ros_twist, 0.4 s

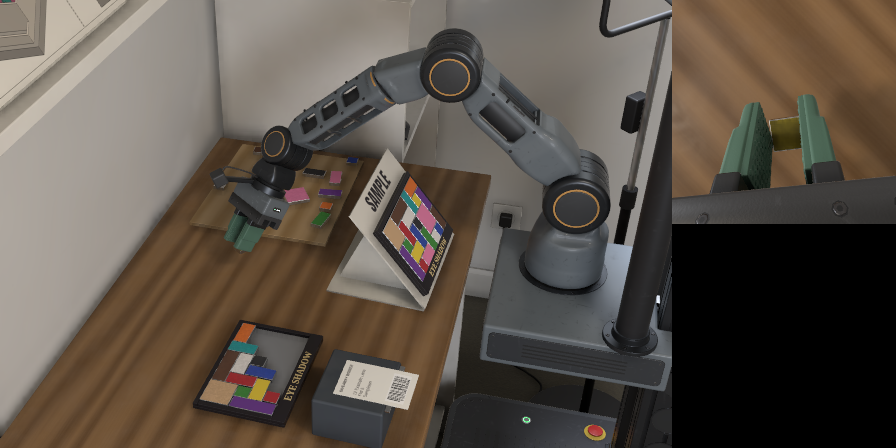R 636 119 74, 36 46 -81, 80 -60 1, 22. Base. Camera 110 1479 1111, 20 -80 -57, -97 -25 1

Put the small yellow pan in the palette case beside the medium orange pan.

twist: {linear: {x: -0.101, y: 0.214, z: -0.011}, angular: {x: 0.00, y: 0.01, z: 0.69}}
gripper: {position: 0.000}
cmd_vel: {linear: {x: 0.000, y: 0.000}, angular: {z: 0.000}}
